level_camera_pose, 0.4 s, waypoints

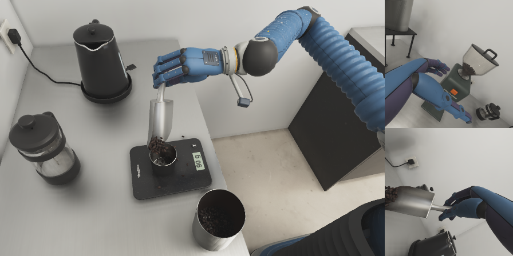R -41 402 448, -76 63 15, -63 -65 -43, 3, tips 16 36 145, 24 59 143, 6 48 143, -11 50 139. L 125 229 -94, -75 30 59, 58 -14 80, 116, tips 15 27 139, 23 -111 142, 6 -111 142, -11 -112 137. Camera 641, 6 79 61, 100 -8 0
R490601362424563515437435457003t500500500i500500500m500500500r500500500 L531557226425530559558486580116t500500500i500500500m500500500r500500500

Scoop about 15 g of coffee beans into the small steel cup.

R491601362421559514442432455000t501520497i496482492m500496498r500496498
